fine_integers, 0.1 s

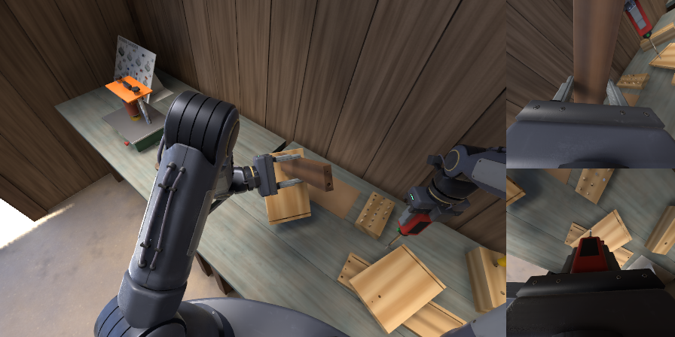R 433 -333 276, -1 0 -100, 13 -99 0, 42. L 513 -16 320, 44 -90 0, -58 -29 -76, 60. Base. Head 12 49. Camera 51 16 840, 64 14 -76, 21 -98 0
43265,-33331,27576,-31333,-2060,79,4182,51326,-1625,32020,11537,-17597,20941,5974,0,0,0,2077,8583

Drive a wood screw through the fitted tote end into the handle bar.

39014,-38004,27891,-31362,-1376,92,3182,50891,-3958,32140,9609,-19871,22299,4978,17,8,3,2077,8583
